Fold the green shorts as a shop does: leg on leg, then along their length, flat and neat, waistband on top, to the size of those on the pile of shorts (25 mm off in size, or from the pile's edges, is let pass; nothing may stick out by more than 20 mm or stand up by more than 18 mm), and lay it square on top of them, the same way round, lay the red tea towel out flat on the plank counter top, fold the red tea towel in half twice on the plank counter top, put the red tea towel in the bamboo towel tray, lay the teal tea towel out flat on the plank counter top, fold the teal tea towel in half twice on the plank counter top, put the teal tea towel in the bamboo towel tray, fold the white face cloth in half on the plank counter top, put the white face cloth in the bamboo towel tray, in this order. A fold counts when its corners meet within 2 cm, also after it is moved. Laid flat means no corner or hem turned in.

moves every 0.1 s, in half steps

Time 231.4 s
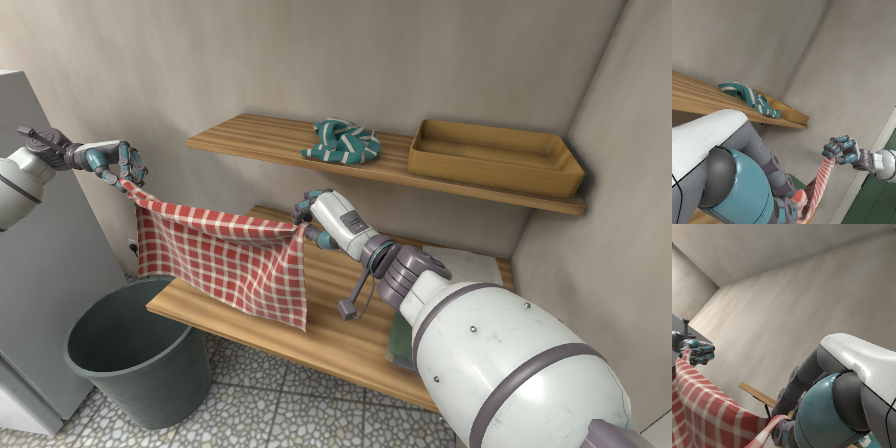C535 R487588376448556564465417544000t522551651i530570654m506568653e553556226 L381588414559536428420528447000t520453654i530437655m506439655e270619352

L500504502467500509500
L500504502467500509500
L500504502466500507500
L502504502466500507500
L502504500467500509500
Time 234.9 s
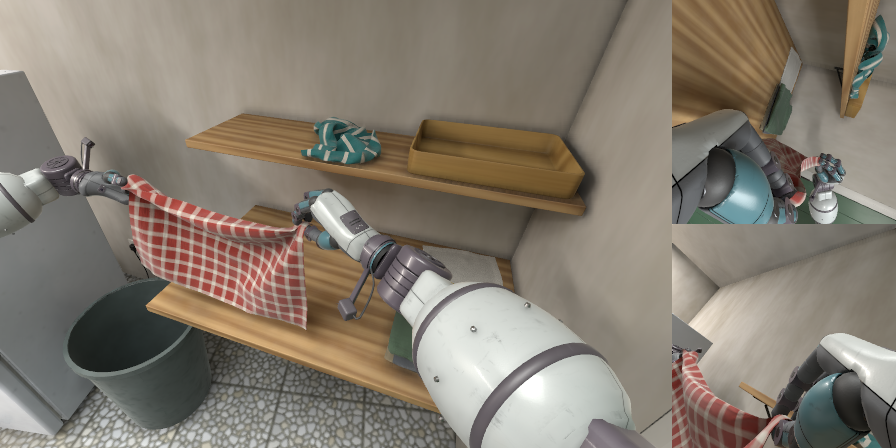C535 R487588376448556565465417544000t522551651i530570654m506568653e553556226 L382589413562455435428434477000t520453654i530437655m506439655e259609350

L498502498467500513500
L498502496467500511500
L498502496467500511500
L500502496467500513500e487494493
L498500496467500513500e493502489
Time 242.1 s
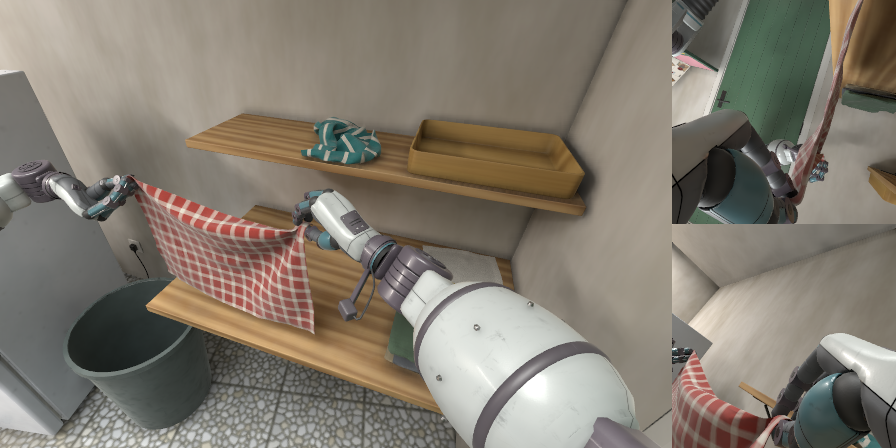C535 R487588376448556565465417544000t522551651i530570654m506568653e554555226 L382589413589457514464452580000t520453654i530437655m506439655e248605341

R492500477 L492500477 B511500500
R492500475 L492500475 B513500500
R492500475 L492500475 B514500500
R492500473 L492500473 B515500500
R491500471 L489502471 B516500500
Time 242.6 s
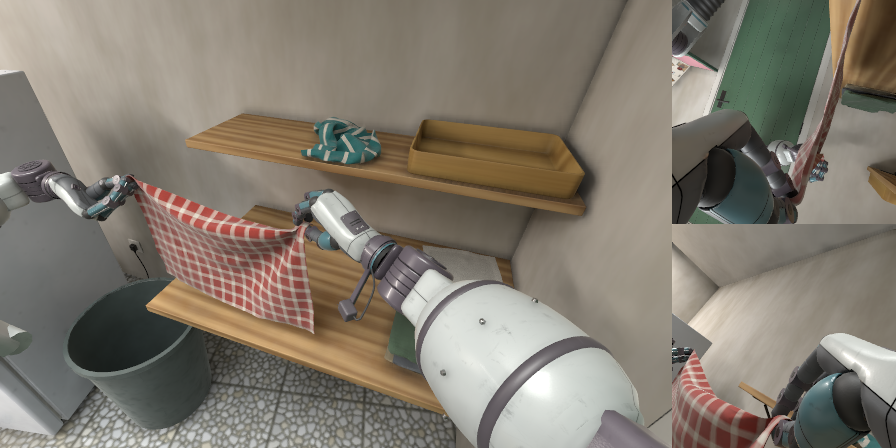C535 R487588375448556565465417544000t522551651i530570654m506568653e555552226 L382589412589457514464452580000t520453654i530437655m506439655e245602343

R489500469 L489500469 B517500500
R489500469 L489498467 B517500500
R489500469 L491500467 B517500500
R487500467 L489502469 B517500500
R489500467 L489500469500502500500 B517500500
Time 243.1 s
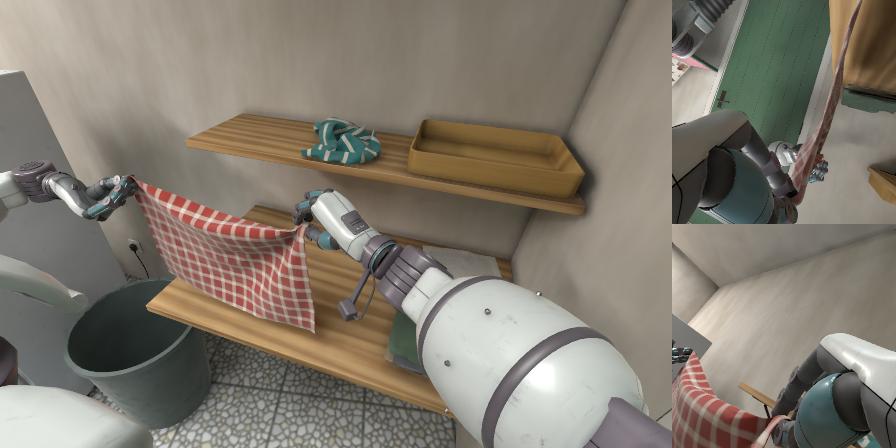C535 R487587375448556565465417544000t522551651i530570654m506568653e556549228 L382589412589457514464452580000t520453654i530437655m506439655e243597345

R489500469500498500500 L489500469 B516500500
R491500471 L491500471 B515500500
R490500473 L492500473 B514500500
R492500475e494498476 L492500473 B514500500
R492500477 L492500475 B513500500
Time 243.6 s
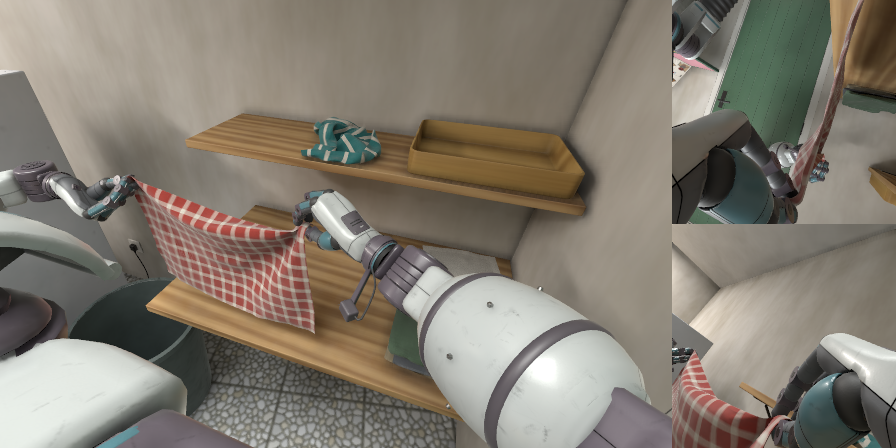C535 R487588376448556565465417543000t522551651i530570654m506568653e557547229 L382589412589457514464452580000t520453654i530437655m506439655e241592348

R492498481 L492500481 B511500500
R494500482 L495500484 B509500500
R495500484 L495500484 B507500500
R495500488 L497498488 B506500500
R495500492 L497500492 B504500500
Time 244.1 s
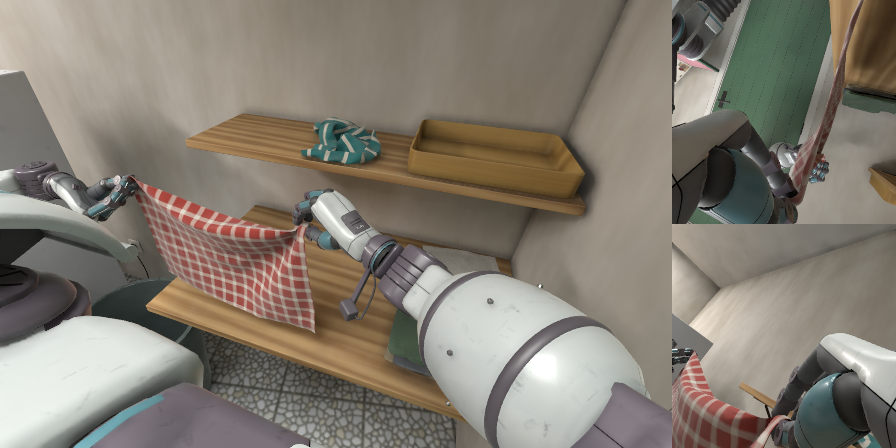C535 R487588376448556564465417543000t522551651i530570654m506568653e557545229 L382589413589457514464452580000t520453654i530437655m506439655e240589349

R500500496
R500500498 L500500498
hold
hold
hold
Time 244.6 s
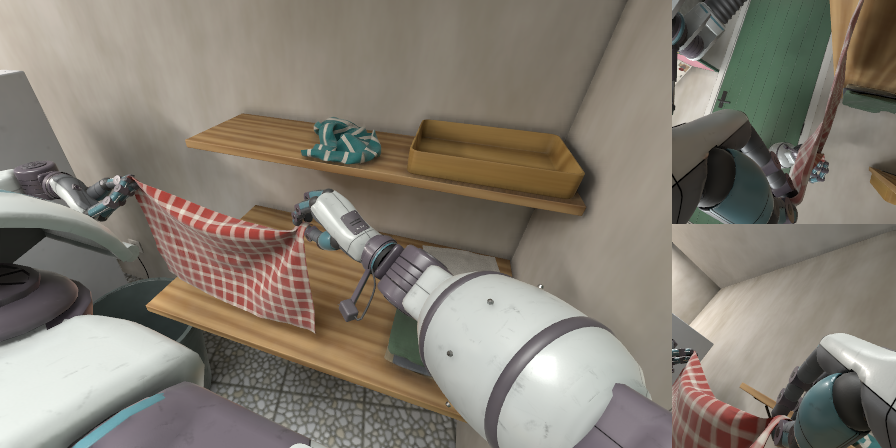C535 R487587375448556564465417543000t522551651i530570654m506568653e557545229 L382589412589457514464452580000t520453654i530437655m506439655e240588349

hold
hold
hold
hold
hold
hold
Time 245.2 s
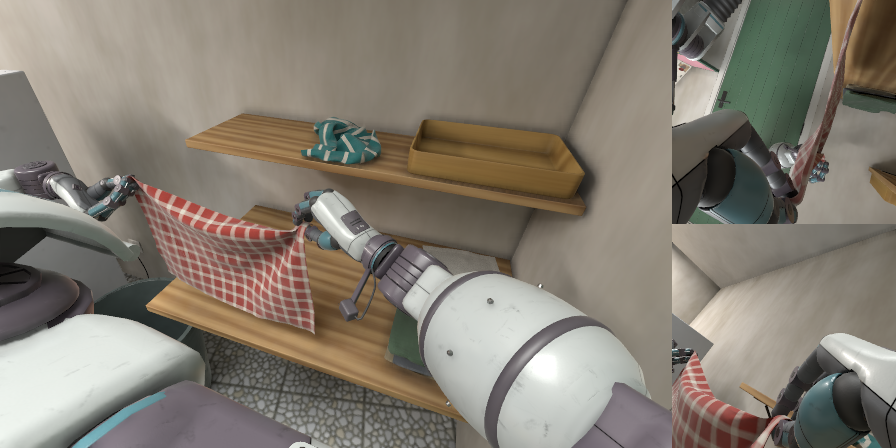C535 R487588376448556564465417543000t522551651i530570654m506568653e557545229 L382589412589457514464452580000t520453654i530437655m506439655e240588349

hold
hold
hold
R501506492 L499506494e501510492
R505512484 L497512486e500520482
R508520477 L494520480e504536472
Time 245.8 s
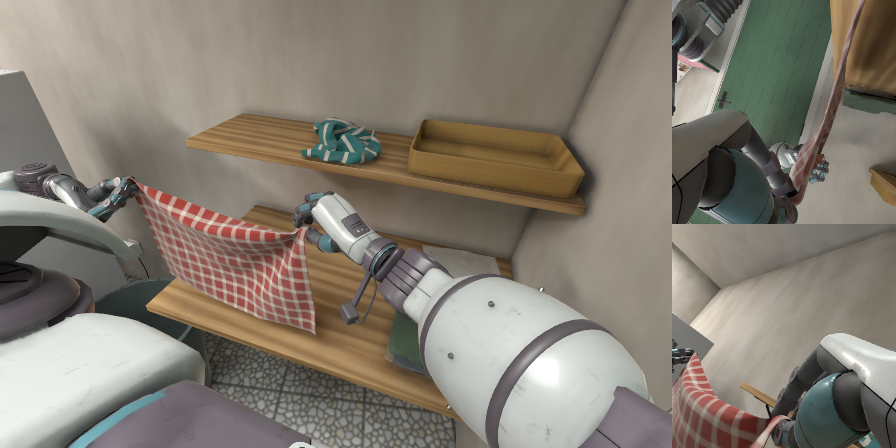C535 R488589374448556564465417543000t522551651i530570654m506568653e556545228 L381590411589457514464452580000t520453654i530437655m506439655e240590348

R508528475 L494526478e509548465
R506534481 L497532484e517558466
R505542492 L499540494498500500500e523564470
R507548505498498498500 L503548508e528566479
R508548517498496498500 L505546516496500502500e526550494
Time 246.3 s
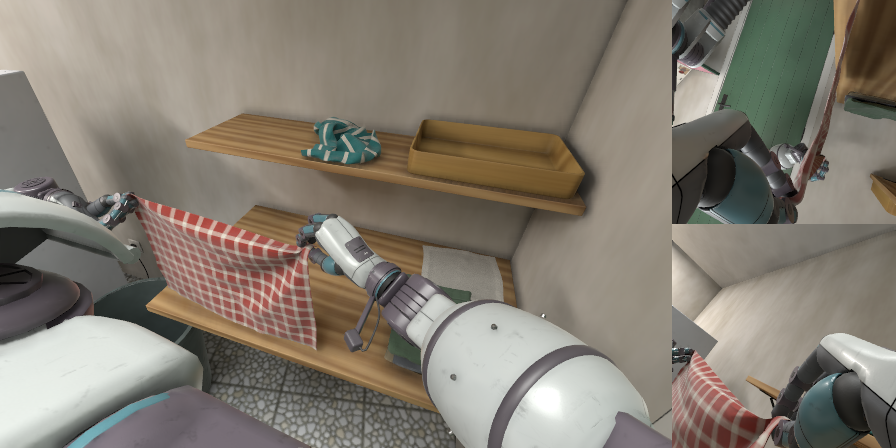C535 R489597370448556565465417543000t522551651i530570654m506568653e556545228 L381598408589457514464452580000t520453654i530437655m506439655e244605340

R508548523498494498500 L508546521494500503500
R508544523498496496500 L508542523494500503500
R508540525496496496500 L508542525494500503500
R508540527496494496500 L508538525492500503500
R509538529498494496500 L508538527492500505500
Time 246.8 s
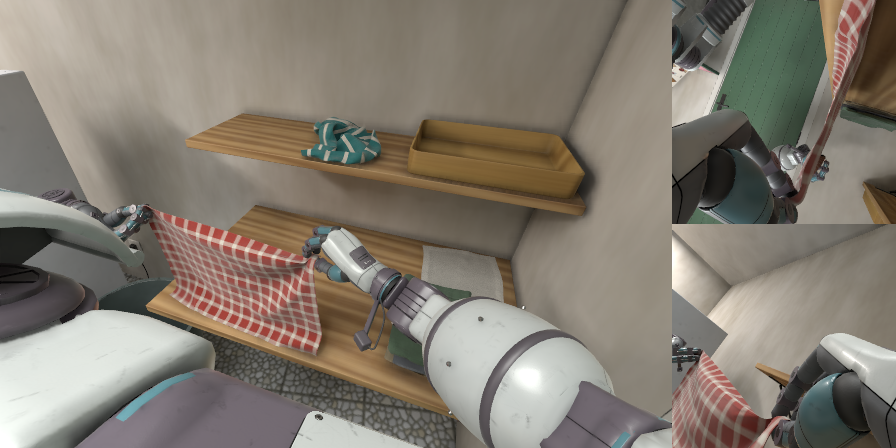C535 R492610377446559560461419543000t522551651i530570654m506568653e560551239 L383610414590459516465456583000t520453654i530437655m506439655e250612343

R511538531498494496500 L509538531492500505500
R511536533498494496500 L511536533492498503500
R513536533495494494500 L511534533492498503500
R513536535495496494500 L511534533492500505500
R513534535498496496500 L509534533492500505500
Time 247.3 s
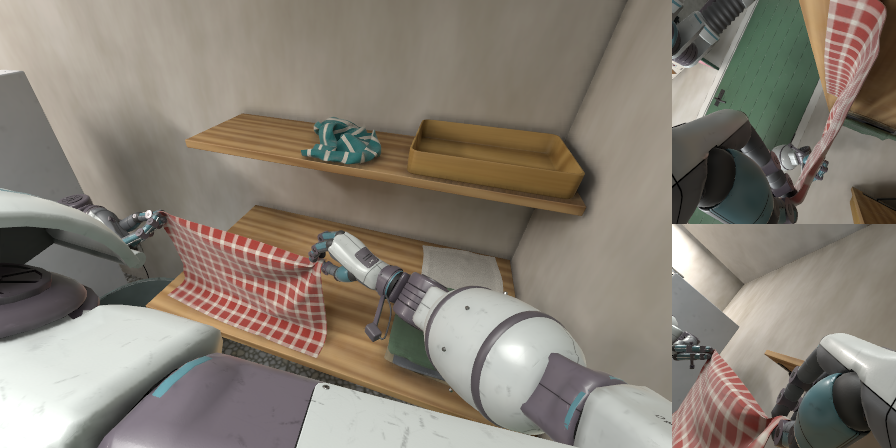C535 R495619385445562556455422543000t522551651i530570654m506568653e563557250 L386620423591463519467461586000t520453654i530437655m506439655e255617348

R511536535498494496500 L511534535492498503500
R513534535498494496500 L511534535492498503500
R511534535498494496500 L511536535490500503500
R511536535497494494500 L511534533490500505500
R511536535495494494500 L511534533492498505500
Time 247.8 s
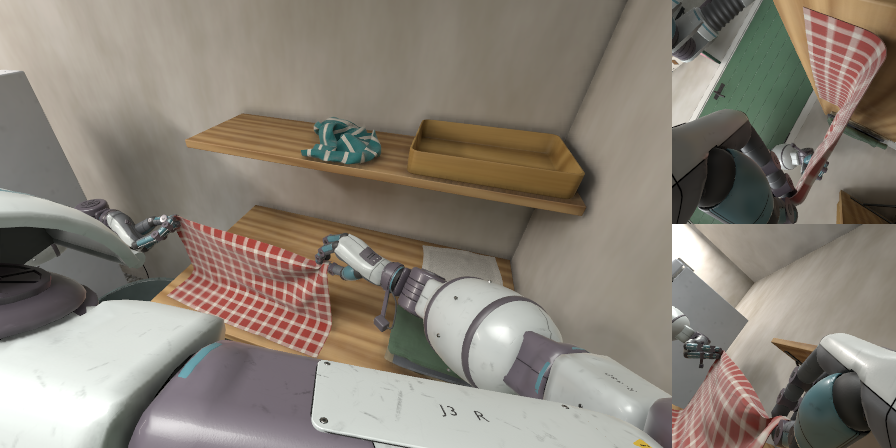C535 R498629394444565551450424542000t522551651i530570654m506568653e564563262 L389629432592467521468467589000t521453654i530437655m506439655e262622354

R513536533496494496500 L511536533492498503500
R511536533498494496500e502512546 L509536531490500503500
R511538533497496494500 L509534531490500503500
R511536533497494494500 L511536531492498505500
R511538531496494496500 L511536531492498505500
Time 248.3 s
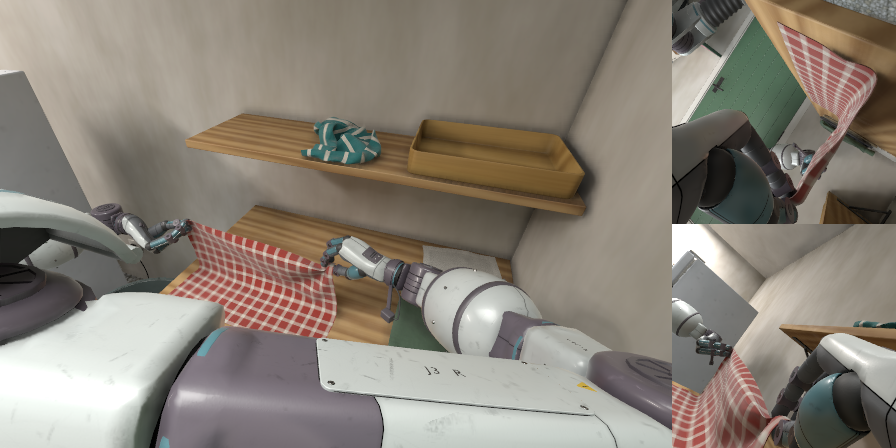C535 R500638403444569546445427541000t522551651i530570654m506568653e564567274 L392639440593471524468472591000t521453654i530437655m506439655e270627359

R513536533496494496500 L511536531492500503500
R513536533496494496500 L511534533492500503500
R511536535497494494500 L511536533490498505500
R511536535497494494500 L509534533490498505500
R511534535497494494500 L509534533490500503500
